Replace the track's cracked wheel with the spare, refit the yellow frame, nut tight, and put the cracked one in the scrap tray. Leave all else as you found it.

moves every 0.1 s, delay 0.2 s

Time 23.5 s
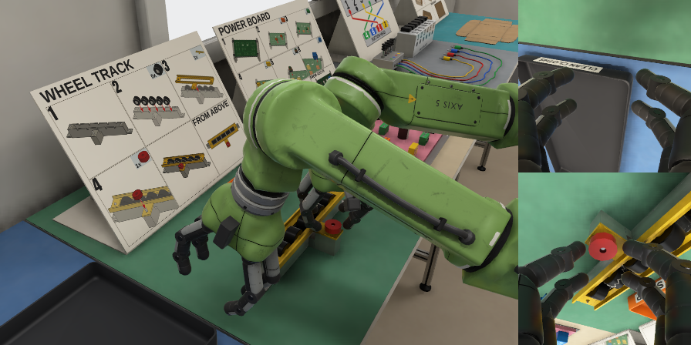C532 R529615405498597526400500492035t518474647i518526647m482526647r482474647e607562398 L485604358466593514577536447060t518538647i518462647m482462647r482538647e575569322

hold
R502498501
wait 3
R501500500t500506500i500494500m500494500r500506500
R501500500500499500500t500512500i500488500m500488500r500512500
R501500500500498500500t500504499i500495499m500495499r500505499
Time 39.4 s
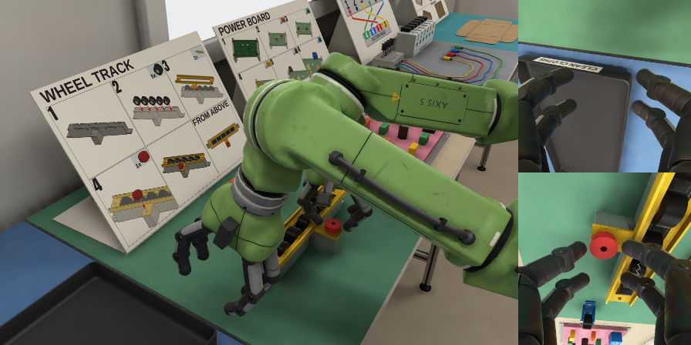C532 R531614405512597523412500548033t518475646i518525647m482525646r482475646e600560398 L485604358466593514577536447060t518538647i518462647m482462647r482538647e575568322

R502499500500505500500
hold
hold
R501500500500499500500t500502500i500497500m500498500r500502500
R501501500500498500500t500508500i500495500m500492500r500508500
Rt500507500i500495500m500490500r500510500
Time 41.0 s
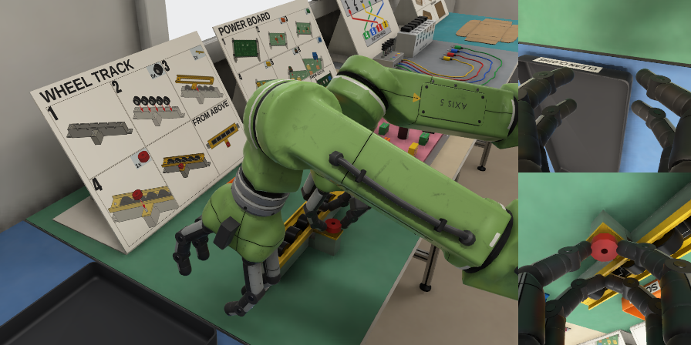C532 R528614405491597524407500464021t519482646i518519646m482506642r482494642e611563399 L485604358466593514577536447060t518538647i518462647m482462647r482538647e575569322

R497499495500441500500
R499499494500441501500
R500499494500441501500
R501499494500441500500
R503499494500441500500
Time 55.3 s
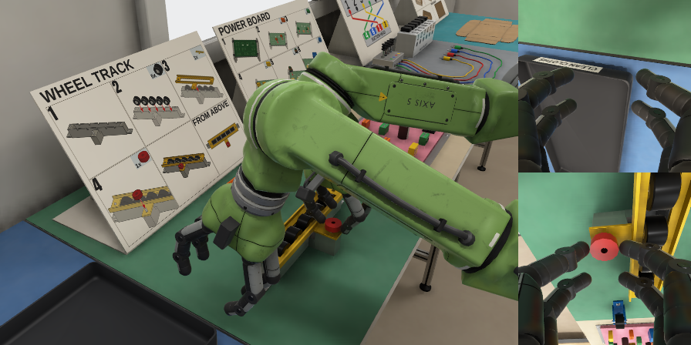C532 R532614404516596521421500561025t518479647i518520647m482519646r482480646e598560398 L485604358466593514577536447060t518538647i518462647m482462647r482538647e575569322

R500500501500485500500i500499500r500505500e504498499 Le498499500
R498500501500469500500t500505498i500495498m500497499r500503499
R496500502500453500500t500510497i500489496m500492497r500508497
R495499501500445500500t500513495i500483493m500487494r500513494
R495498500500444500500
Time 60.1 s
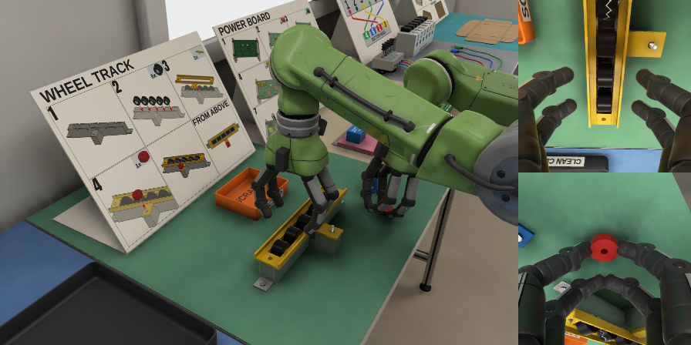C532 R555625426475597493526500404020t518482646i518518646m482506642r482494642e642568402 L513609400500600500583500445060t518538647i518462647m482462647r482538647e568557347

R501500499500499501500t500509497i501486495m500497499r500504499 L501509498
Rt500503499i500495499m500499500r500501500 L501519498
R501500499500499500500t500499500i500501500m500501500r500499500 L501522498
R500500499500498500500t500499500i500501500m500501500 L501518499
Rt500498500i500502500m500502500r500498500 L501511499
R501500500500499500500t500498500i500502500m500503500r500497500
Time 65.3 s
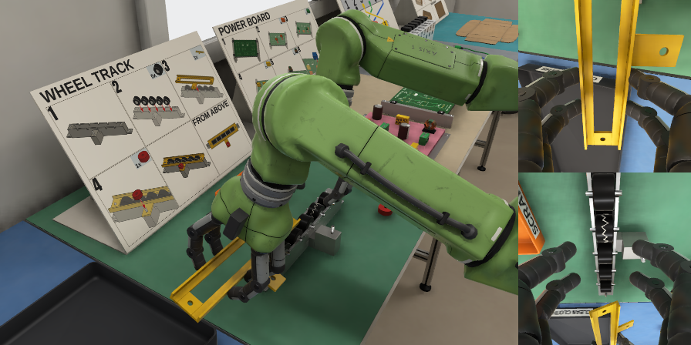C532 R523608415483595474583500445053t518465647i518535647m482535647r482465647e608559411 L488603362467593515577536447040t518527646i518472646m482472646r482527646e576569323

R500504498t500506500i500494500m500494500r500506500
R499512496500501501500t500511500i500489500m500489500r500511500
R499516496t500512500i500488500m500488500r500512500
R500515498t500512500i500488500m500488500r500512500
R501510499t500512500i500488500m500488500r500512500
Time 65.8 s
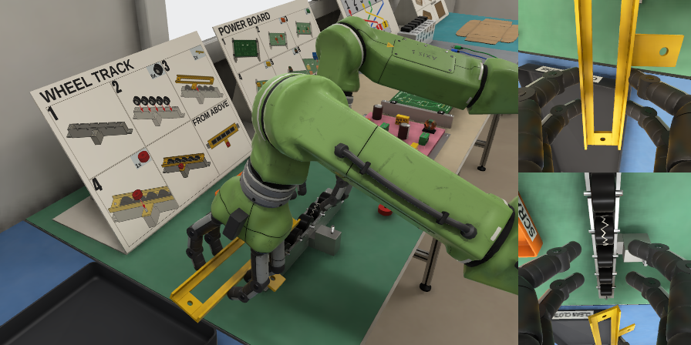C532 R522613414482595474583500444036t518475647i518526647m482526647r482474647e608560411 L488604362467593515577535447040t518527646i518472646m482472646r482527646e576569323

Rt500511500i500488500m500488500r500512500
R501501500t500504499i500495499m500495499r500505499
R501500500t500507497i500490496m500491496r500509496
Rt500510494i500484492m500487493r500513493
Rt500511495i500484493
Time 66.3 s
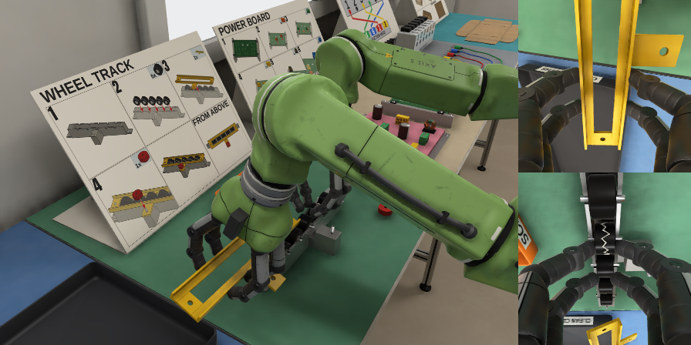C532 R522616414482595474583500444016t518485647i518517647m482513646r482487646e608561411 L488603362467593515577536447040t518527646i518472646m482472646r482527646e576569323

Rt500512495i500483493m500491496r500509496
Ri500484494m500494498r500506498
hold
R501495500
R501490500
R503482499
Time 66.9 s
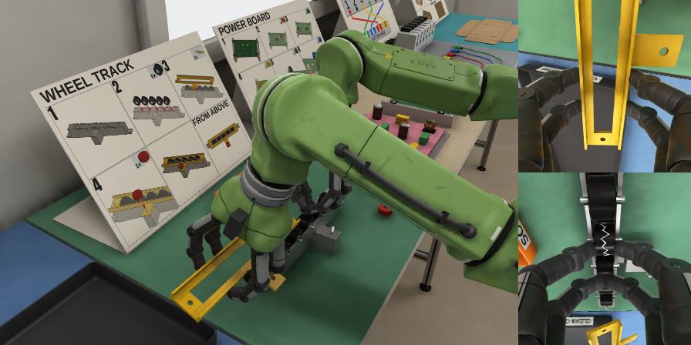C532 R522615414482595474583500444015t518485646i518516646m482506643r482494643e608561411 L488603362467593515577535447040t518527646i518472646m482472646r482527646e576569323

R506474498500502500500
R517473495500507500500
R531481492500515500500
R542492489499523500500
R546501488499527499500
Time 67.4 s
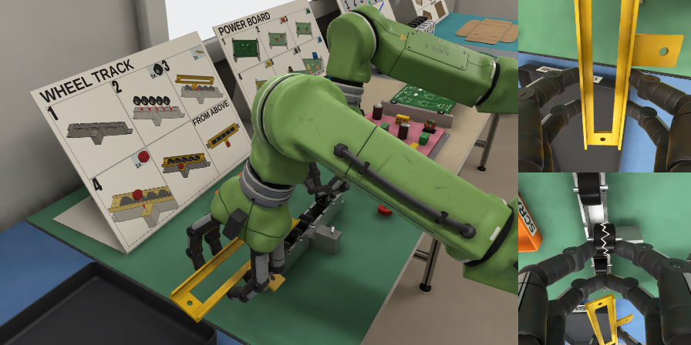C532 R529604412479595476576501435015t518485646i518516646m482506643r482494643e616561409 L488604362467593515577535447040t518527646i518472646m482472646r482527646e576569323

R540514490499528499500
R527529494500526499500
R514534498500520500500
R505530499500512500500
R501521500500505500500
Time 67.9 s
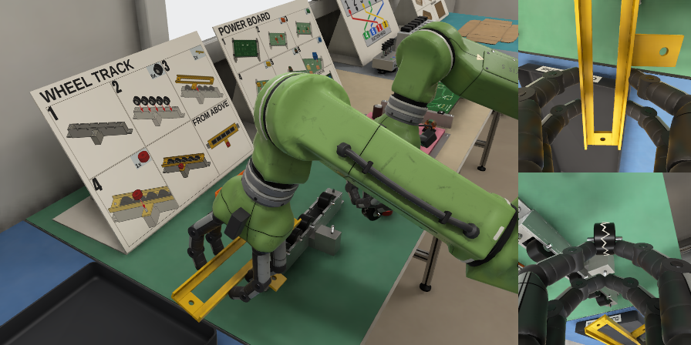C532 R545615409470595488538500408015t518486646i518516646m482506643r482494643e638567403 L488603362467593515577535447040t518527646i518472646m482472646r482527646e576569323

R501514500
R502507500
hold
hold
R501501499
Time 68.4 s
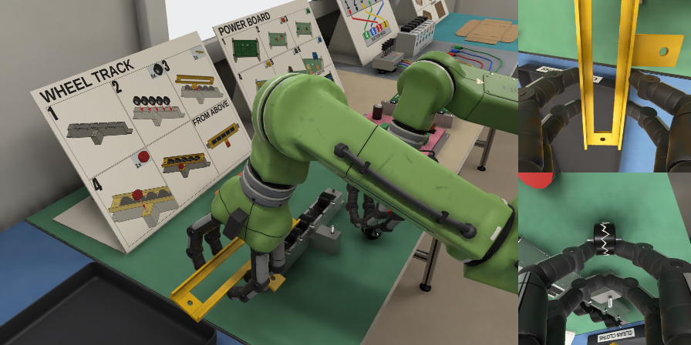C532 R545620409470595489536500407015t518486646i518516646m482506643r482494643e640569403 L488603362467593515577536447040t518527646i518472646m482472646r482527646e576569323

hold
Rt500506498i500491497m500497499r500503499
Rt501500500i500499500m500499500r500501500
R501501500500499500500t500499500i500501500m500501500r500499500
Rt500498500i500502500m500502500r500498500
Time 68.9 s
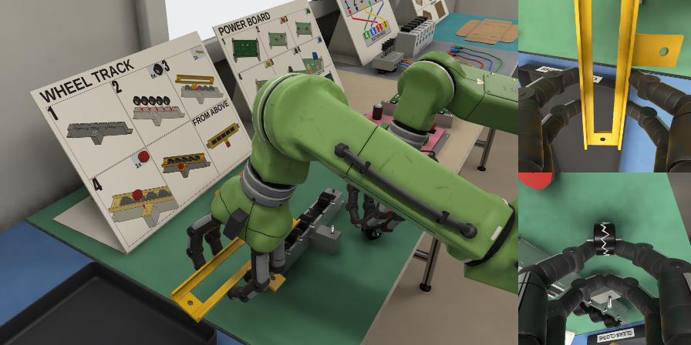C532 R545620409470595489536500407016t518484646i518517646m482507643r482493643e639569403 L488604362467593515577535447040t518527646i518472646m482472646r482527646e576569323

R501500499500499500500t500498500i500502500m500502500r500498500
R501499499500498500500t500497500i500503500m500503500r500497500
Rt500492500i500510500m500513502r500488502
R501497500t500487500i500514500m500520503r500480503
R501491500t500485500i500515500m500522503r500478503
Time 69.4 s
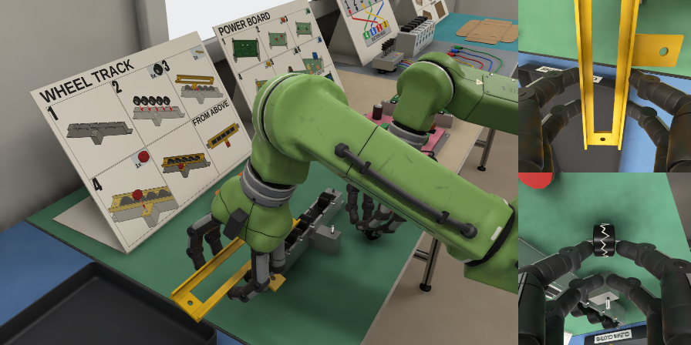C532 R545621408471595488538500408025t518480646i518521646m482511644r482489644e639569403 L488604362467593515577535447040t518527646i518472646m482472646r482527646e576569323

R501483500i500509500m500517502r500483502
R502474505500498500500 Lr500468488
R505466514500493500500r500495500
R509470528500488500500
R513481541499484500500
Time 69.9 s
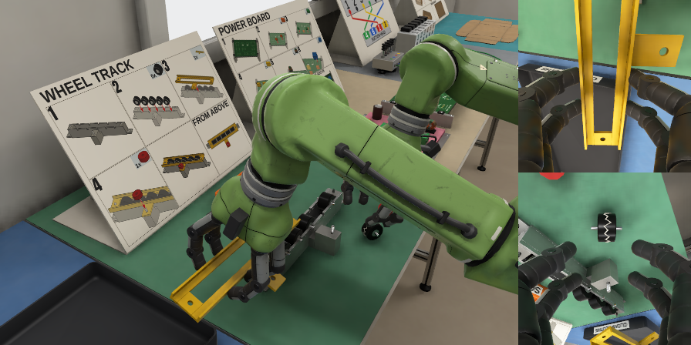C532 R546610411471595487542500409053t518465646i518534646m482534647r482466647e638567403 L488603362467593515577536447040t518527646i518472646m482472646r482527646e576569323

R515492549499480500500
R516497551500478500500
R516500552501478500500
R517501552501480500500
R516504546500483499500
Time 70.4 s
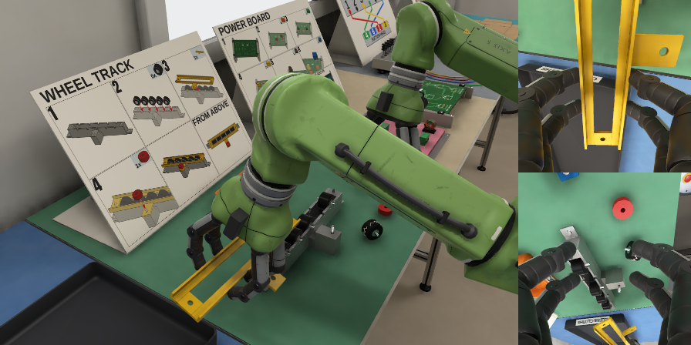C532 R553605435476594476571500429053t518465646i518534646m482534647r482465647e632563409 L488603362467593515577536447040t518527646i518472646m482472646r482527646e576569323

R512508536500487499500
R508508523501492500500
R504504510
R502500502
hold
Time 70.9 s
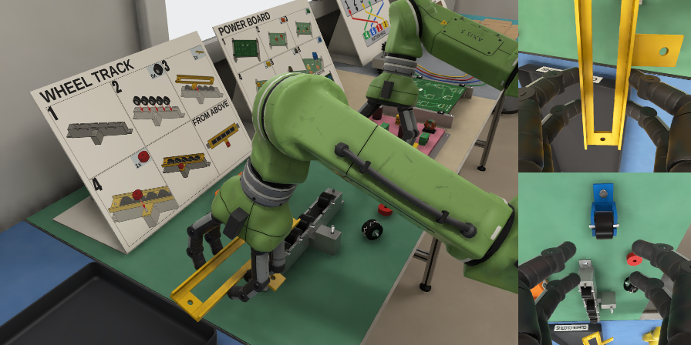C532 R558608451482594472583500445053t518465646i518534646m482534647r482465647e626560416 L488603362467593515577535447040t518527646i518472646m482472646r482527646e576569323

hold
R500507497t500505500i500495500m500494500r500506500
R499515494t500511500i500489500m500489500r500511500
R499516495t500512500i500488500m500488500r500512500
R500513498t500512500i500488500m500487500r500512500
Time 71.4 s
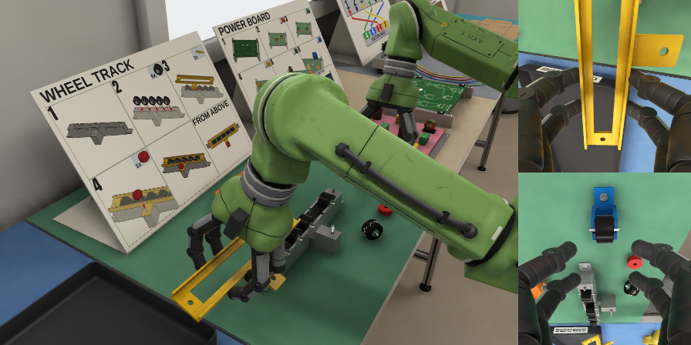C532 R558612450482594472583500445045t518470647i518531646m482530647r482469647e627561416 L488603362467593515577535447040t518527646i518472646m482472646r482527646e576569323

R501507499t500512500i500488500m500487500r500512500
R501502499t500511500i500488500m500488500r500512500
Rt500503499i500496499m500495498r500505499
Rt500505497i500491496m500492496r500508496
Rt500510495i500485493m500488494r500512494
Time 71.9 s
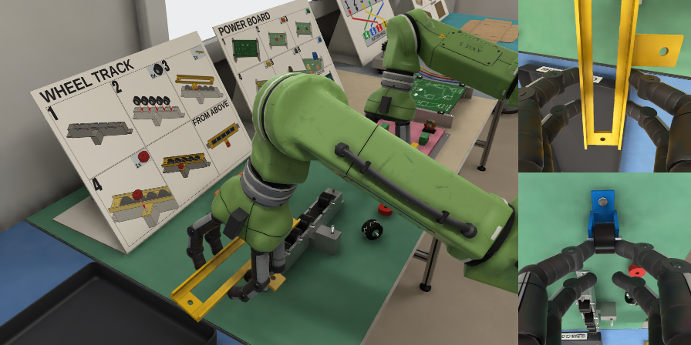C532 R558615449482594473583500445017t518484647i518517647m482513647r482486647e627562415 L488603362467593515577536447040t518527646i518472646m482472646r482527646e576569323

Rt500511496i500485494m500488495r500512495
Rt500511496
Rt500511496i500485495m500493498r500506498
R501498499
R501492499i500484494
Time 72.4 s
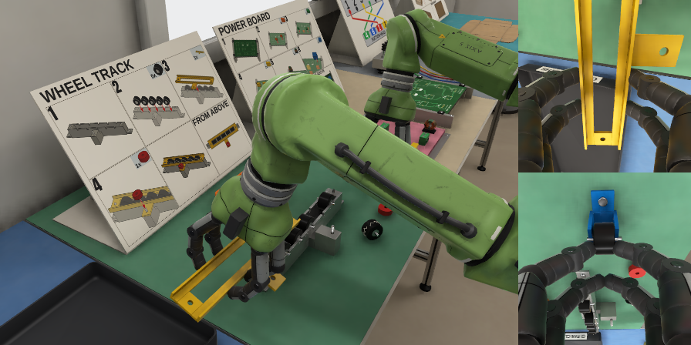C532 R558615449482594473583500445015t518485646i518516646m482506643r482493643e627562415 L488603362467593515577535447040t518527646i518472646m482472646r482527646e576569323

R500485499
R496476495
R490471488
R479477477
R469487468
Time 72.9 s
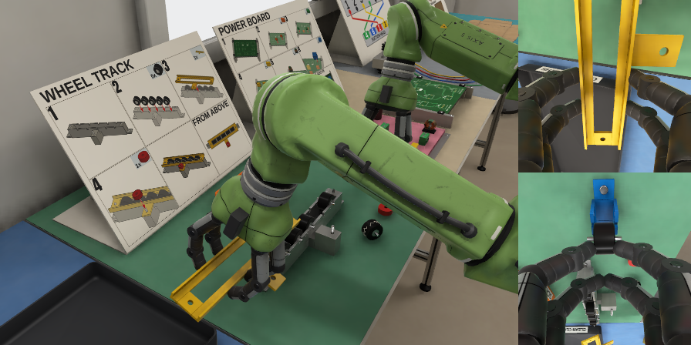C532 R556607447481594473583500445015t518485646i518516646m482505643r482493643e626560415 L488603362467593515577535447040t518527646i518472646m482472646r482527646e576569323

R464494463
R463497462
R464499462
R464500462
R465502463
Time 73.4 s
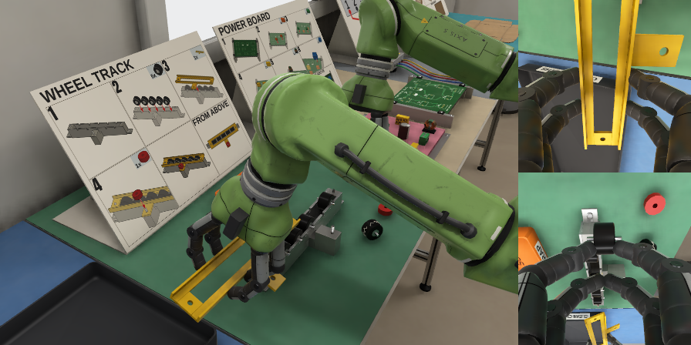C532 R538603429483595473583500445015t518485646i518516646m482505643r482493643e617560414 L488604362467593515577535447040t518527646i518472646m482472646r482527646e576569323

R467505465
R475511474500500502500
R484515484
R494511493
R499504498
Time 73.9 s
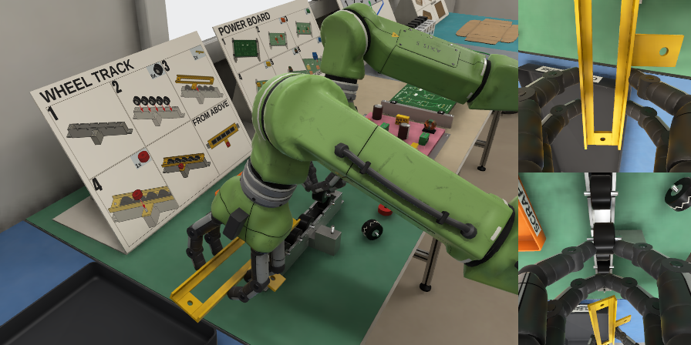C532 R522608414482595473583500445015t518485646i518516646m482505643r482493643e608560411 L488604362467593515577535447040t518527646i518472646m482472646r482527646e576569323

hold
hold
hold
hold
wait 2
R502499501
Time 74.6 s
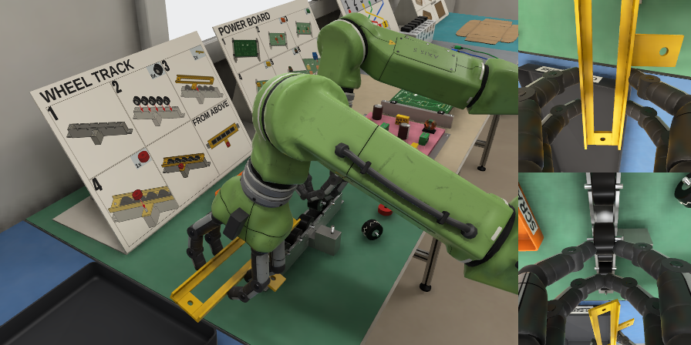C532 R522609414481594473583501445015t518485646i518516646m482505643r482493643e608560411 L488604362467593515577535447040t518527646i518472646m482472646r482527646e576569323

hold
R501499500
hold
R501502499
R501507499499501499500
R501510499
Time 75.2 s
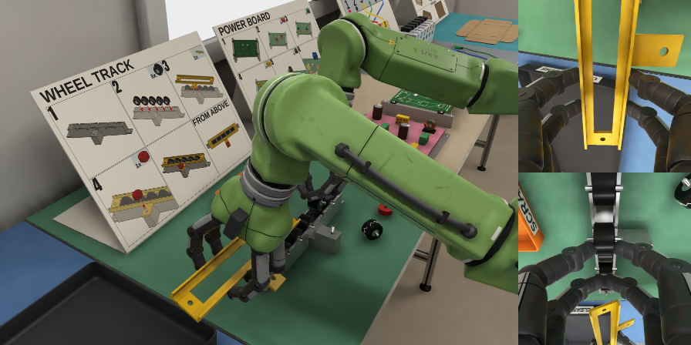C532 R522609414481594473583501445015t518485646i518516646m482505643r482493643e608560411 L488604362467593515577535447040t518527646i518472646m482472646r482527646e576569323

R501510500
R501510500
R501509500
R501506499
R501502499
